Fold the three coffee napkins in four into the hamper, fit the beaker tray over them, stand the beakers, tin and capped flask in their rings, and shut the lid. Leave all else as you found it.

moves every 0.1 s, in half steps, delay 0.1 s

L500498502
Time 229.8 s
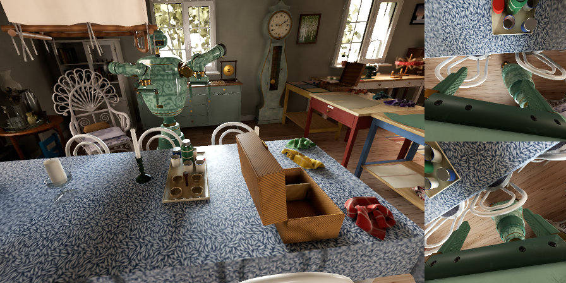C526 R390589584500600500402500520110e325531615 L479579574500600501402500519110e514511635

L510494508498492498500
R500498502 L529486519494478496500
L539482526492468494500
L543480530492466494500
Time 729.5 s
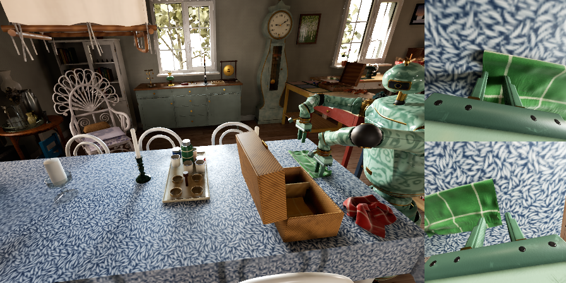C526 R642649547500600496491504600040e689596604 L644670481500600499491501600031e640580418

L500506500
hold
L502504498500500500496
hold
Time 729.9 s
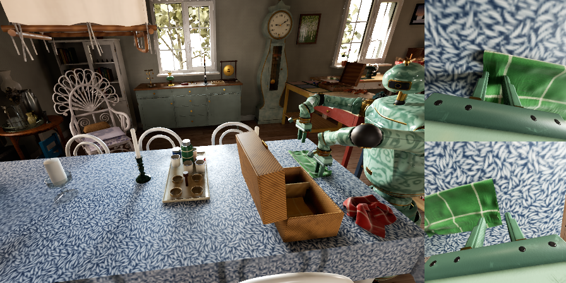C526 R642649547500600496491504600040e689596604 L644670481501600499491501600024e640581418

L500504500500500500496
hold
L500506500500500500497
hold
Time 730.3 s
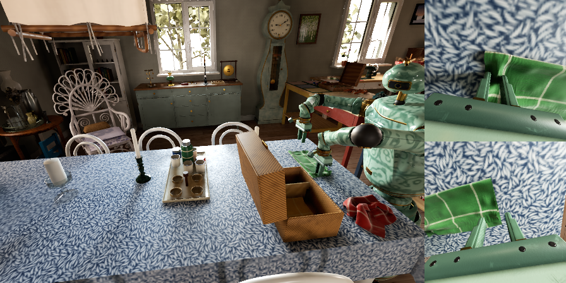C526 R642649547500600496491504600040e689596604 L644670481501600499491501600020e639581418

L502504500500500500496
hold
L500506500500500500496
hold
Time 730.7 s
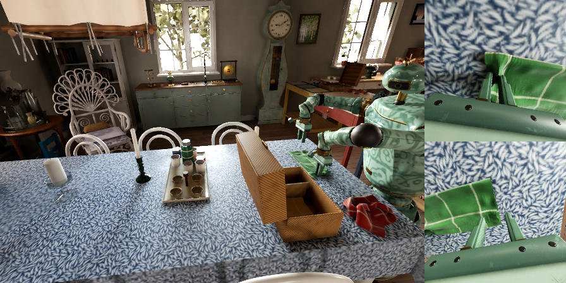C526 R642649547500600496491504600040e689596604 L644670481501600499492501600014e640580418

L502504500500498500497
hold
L500504500500500500497
hold
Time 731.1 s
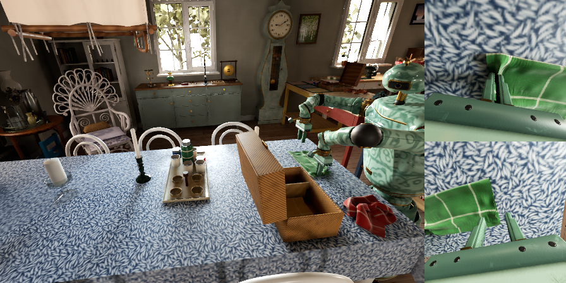C526 R642649547500600496491504600040e689596604 L644670481501600498491502600002e640580418

L502506500
hold
hold
L500504500
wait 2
L500498500
L502496500
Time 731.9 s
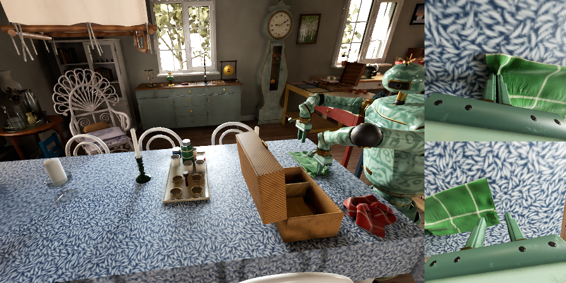C526 R642649547500600496491504600040e689596604 L644670481501600498491502600002e640580418

L504490500502500494500
L506480500503500486500
L506474500503500482500
L508472500503500482500
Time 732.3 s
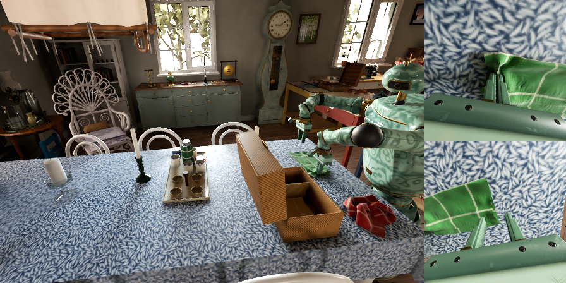C526 R642649547500600496491504600040e689596604 L645667481507600500491501600002e640580415

L508472502503500482500
L508476502503500482500
L504484500501500488500
L502494500
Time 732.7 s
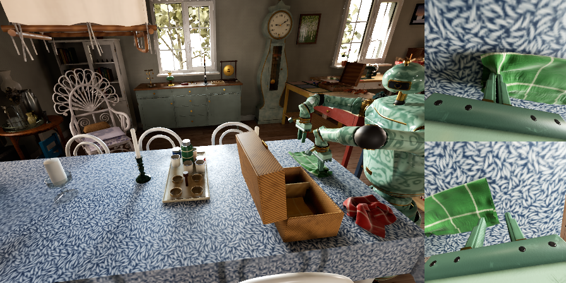C526 R642649547500600496491504600040e689596604 L646662481520598502491500600002e640580413

hold
hold
hold
L504506498494500498500
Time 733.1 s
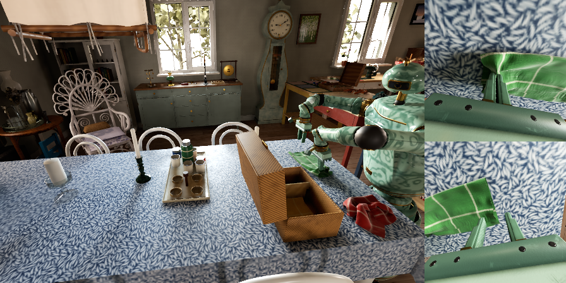C526 R642649547500600496491504600040e689596604 L646661481521598502491500600002e640580413

L506510496488498495500
L506512496484498495500
L506512496484500495500
L506514498484500495500
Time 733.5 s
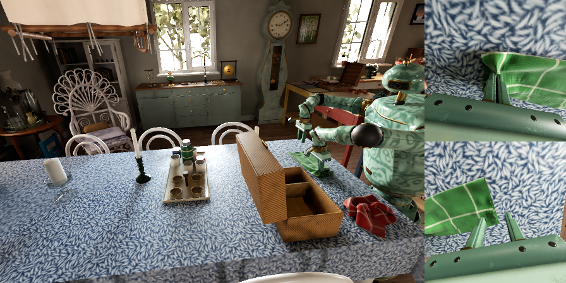C526 R642649547500600496491504600040e689596604 L647664480524597493490509599002e640580417

L506514498484500495500
L506512496484500495500
L506510496486498495500
L504506498492498496500
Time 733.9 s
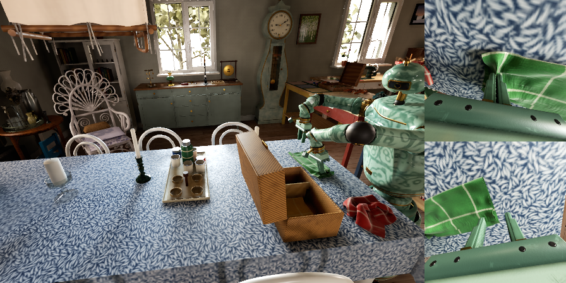C526 R642649547500600496491504600040e689596604 L648667480528594482491521597002e639581425

hold
hold
L502500500500500500520
hold
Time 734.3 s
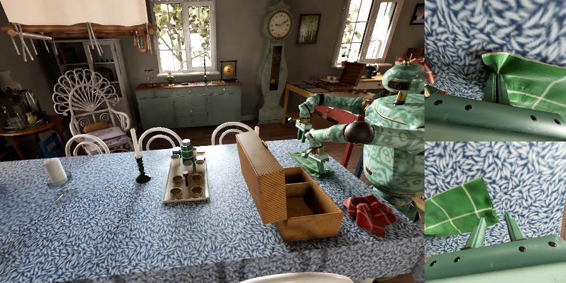C526 R642649547500600496491504600040e689596604 L648667480529593480491524597002e639581427

hold
hold
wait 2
L502496498
L500486496504502506500
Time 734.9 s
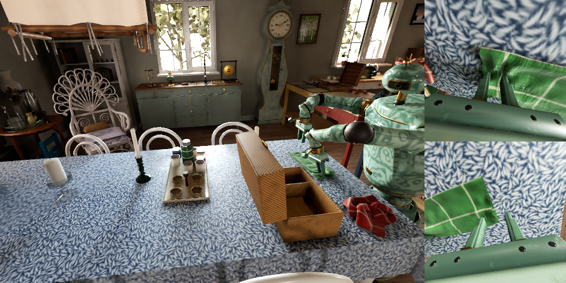C526 R642649547500600496491504600040e689596604 L648667480529593480491524597022e639581427

L500474496511502512500
L500468496513502515500
L502468494513502515500
L500468494513502515500
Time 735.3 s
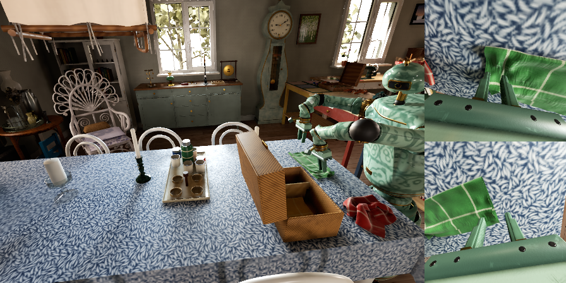C526 R642649547500600496491504600040e689596604 L648662479521597486490516598022e640577422

L500466494513502515500
L500466496511502516500
L500468496511502514500
L502480496506502508500
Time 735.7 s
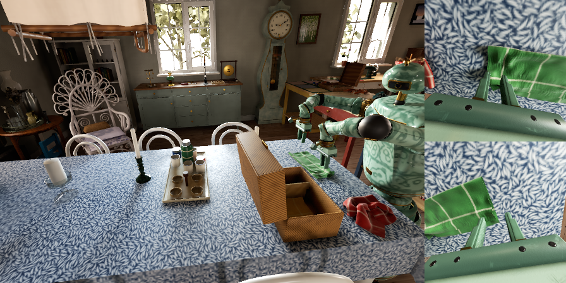C526 R642649547500600496491504600040e689596604 L648654478508600496491505599022e643570413

L502494498
hold
hold
R500504496500498500500 L501478470502502504500
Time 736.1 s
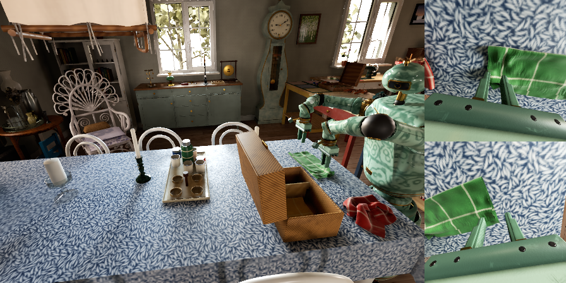C526 R642649547500600496491504600040e689596604 L648654478507600497491504600022e643569413

R498510492500496500500 L501458442504502508500
R497510488500494500500 L503448428506502510500
R497510488 L503450428506502508500
R498512490500496500500 L503450430506502508500
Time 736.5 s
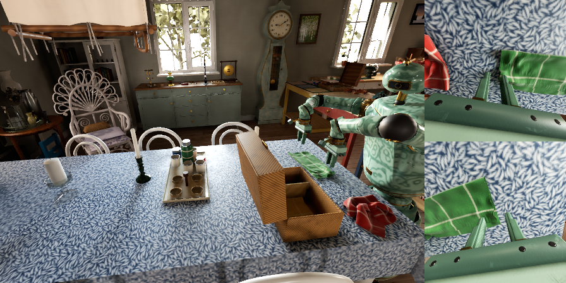C526 R641651545501600496488504599040e687597603 L648645466502600501493499600022e648565400

R498514490500494500500 L503450430504502508500
R498512490 L503450430504502508500
R498510490500496500500 L503454434504502508500
R498506494 L502470458
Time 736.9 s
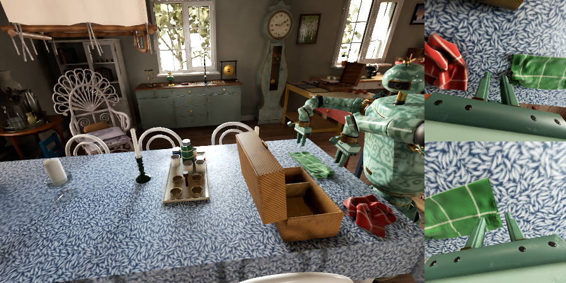C526 R641654543501600496485504599040e686599602 L648635451496600506494494600022e659563380

R500502498 L501490484
hold
hold
R500502498500498502500 L500488466502502502500
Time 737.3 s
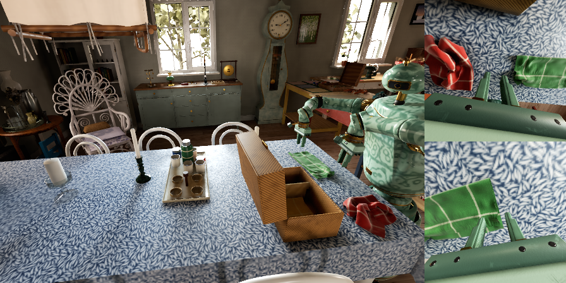C526 R640655543501600496484504599040e685599601 L648632448495600506495493600022e664564374

R498508496 L497476432504504504500
R500510492500498500500 L498474418504504506500
R498510492500496500500 L498474418502504506500e565558435
R498512494 L498474420502506504500e565564441
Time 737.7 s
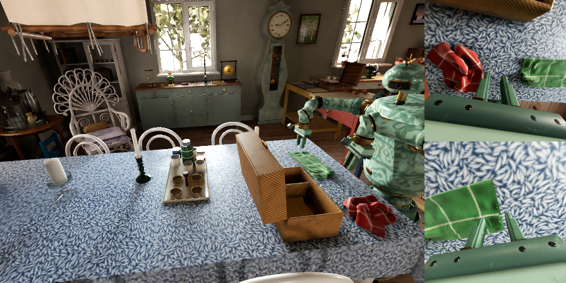C526 R640656542501600496483504598040e685600601 L647628434491599510498490599022e674570362

R498510494500498500500 L496474420502506504500e564562451
R500510494500498500500 L496474418502504504500e560560461
R498510494500496500500 L499476424500504504500
L500486452
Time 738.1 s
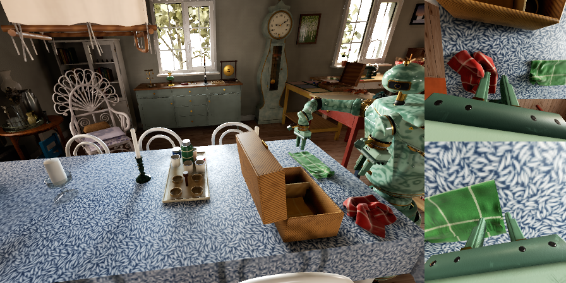C526 R639659540501600496480504598040e683602599 L646622415489598513502487599022e691587350

L499494482
L500498498500500500500
L502498500500500500500
L502500500
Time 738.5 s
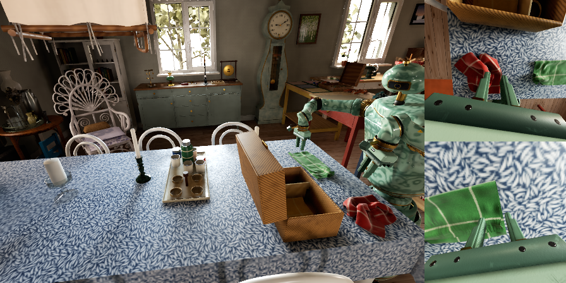C526 R639660540501600496480504598040e683603599 L646621413488598513503487599022e692588349

R502500500 L500498494
R500504498 L499488468502502502500
R500508496500498500500 L499480442502504504500
L500486454
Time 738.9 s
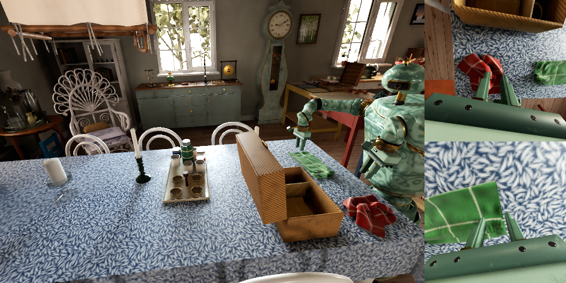C526 R639660540501600496479504598040e683603599 L645619407487598514505486599022e696592348

R500502498 L501494482
L500498500500500500500
hold
hold
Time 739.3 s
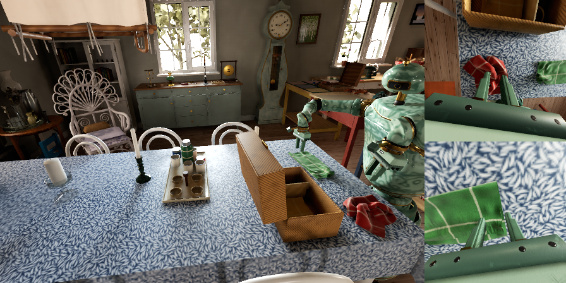C526 R639661540501600496479504598040e683603599 L645619405487598515505486599022e697593347

hold
R502504500
R502508500
R502510500
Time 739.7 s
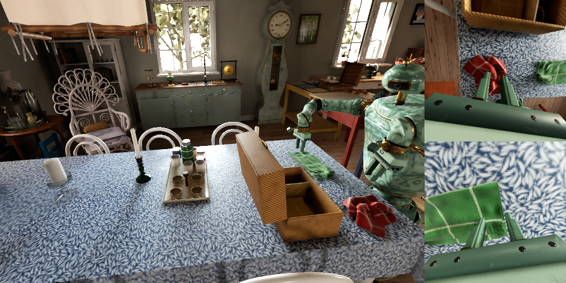C526 R639662540501600496479504598040e683604599 L645619405487598515505486599022e697593347

R500510500
R500510500498500500500
R502510500
R502510500 L502498500
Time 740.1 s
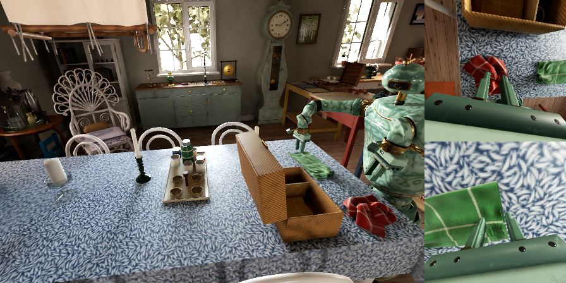C526 R639664540501600495479505598040e683605599 L645619405487598515505486599022e697593347

R500510500
R500510500
R502510500
R502510500
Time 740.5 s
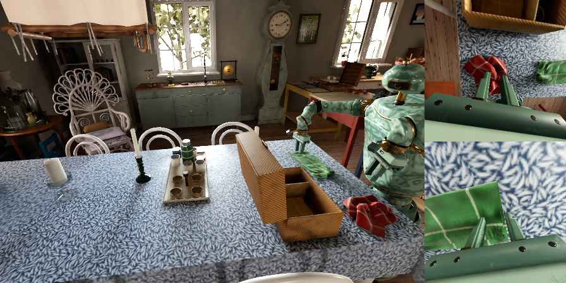C526 R639667540501600495479505598040e683607598 L645618405487598515505486599022e697593347

R502508500
R500508500
R500508500
R500508500
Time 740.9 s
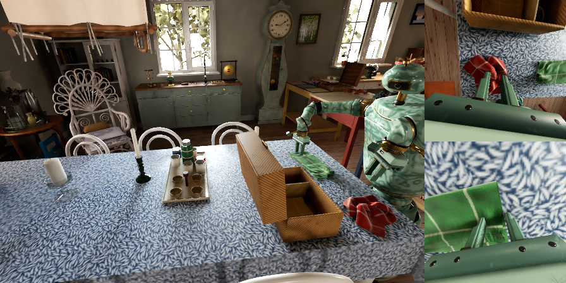C526 R639669540501600495479505598040e683608598 L645618405487598515505486599022e697593347

R502508500
R502508500
R502498500
hold
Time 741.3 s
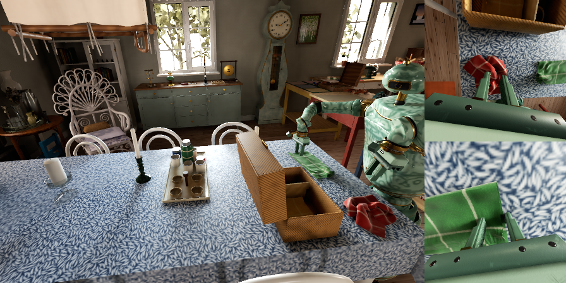C526 R639669540501600496479504598040e683609598 L645618405487598515505486599022e697593347

hold
hold
hold
R500500500
R500500500500500500495
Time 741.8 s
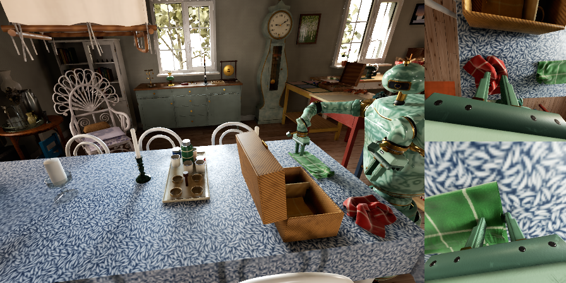C526 R639669540501600495479505598040e683609598 L645618405487598515505486599022e697593347

R502502500
R502504500
R502506500
hold
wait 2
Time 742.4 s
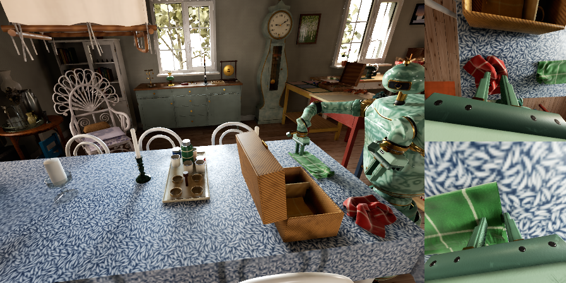C526 R639669540501600496479504598035e683609598 L645618405487598515505486599022e697593347

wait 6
R502504500
hold
hold
R502506500
hold
hold
R502504500
hold
R502506500
hold
hold
R502504500
hold
R502506500
hold
hold
hold
R502504500
hold
R502506500
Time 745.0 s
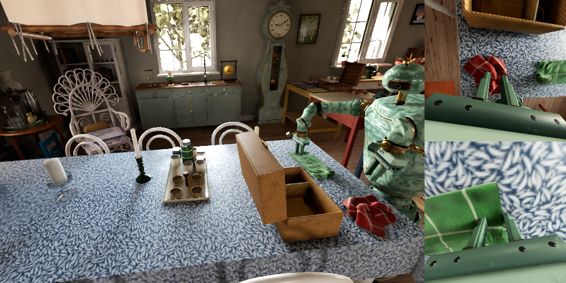C526 R639669540501600496479504598035e683609598 L645618405487598515505486599022e697593347

hold
hold
hold
R502504500
hold
R502506500
hold
hold
hold
R502504500
hold
R502506500
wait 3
R502504500
hold
R502506500498500500493
hold
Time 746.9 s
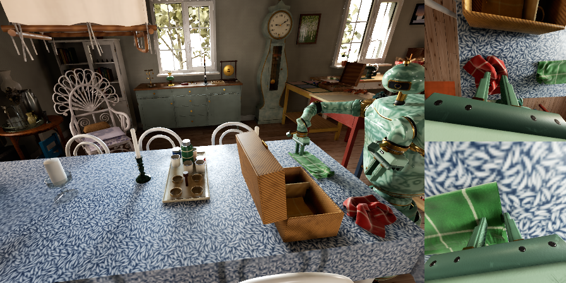C526 R639669540501600496479504598031e683609598 L645618405487598515505486599022e697593347

hold
hold
R502504498500500500494
hold
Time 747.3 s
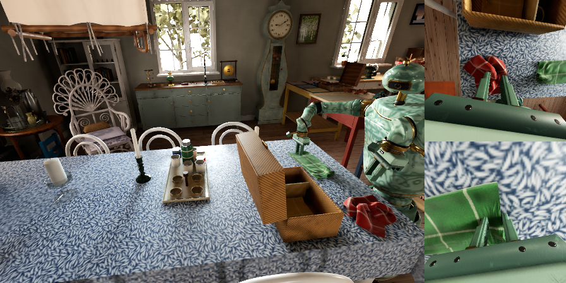C526 R639669540501600496479504598022e683609598 L645618405487598515505486599022e697593347

hold
R502506500
R502506500500500498495
hold
R500504502500500500500
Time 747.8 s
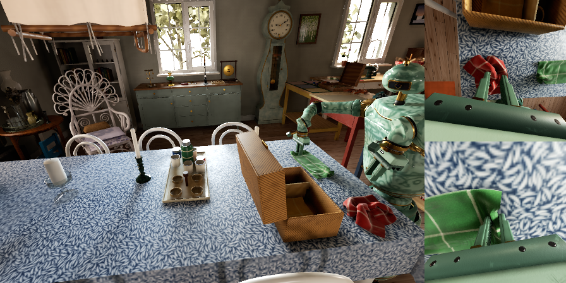C526 R639669540501600495479505598017e683609598 L645618405487598515505486599022e697593347

hold
R502506500500500500494
hold
hold
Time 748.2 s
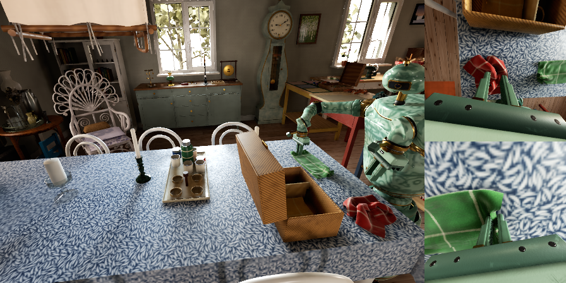C526 R639669539501600495479505598011e683609598 L645618405487598515505486599022e697593347

hold
R500506502500500500497
R500506502500500500497
R502506502502500500497
hold
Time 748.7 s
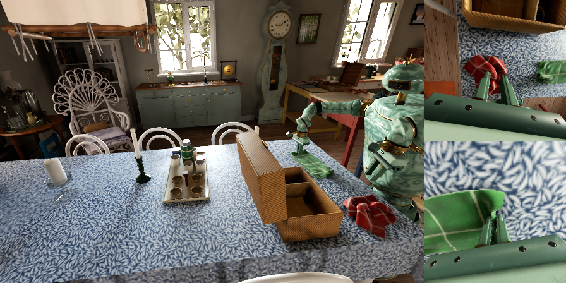C526 R639669540501600495479505598004e683609598 L645618405487598515505486599022e697593347

hold
hold
hold
R502504502500500500490
hold
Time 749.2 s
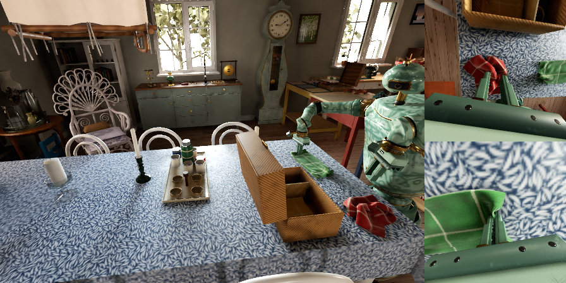C526 R639669540501600495479505598003e683609598 L645618405487598515505486599022e697593347

hold
R500484500504500500500
R502470498506500500500
R502460496506500500500
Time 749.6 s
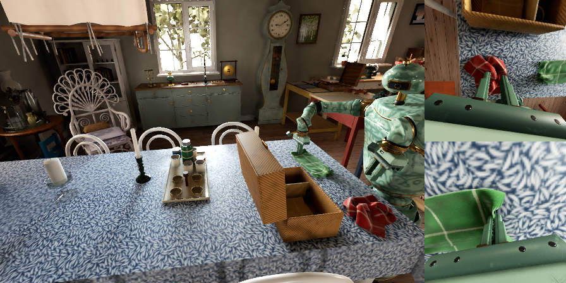C526 R639666539501600497479503598003e682606598 L645618405487598514505486599022e697593347

R502458496506500502500
R502456490508500502500
R503458484512500501500
R505460482512500501500
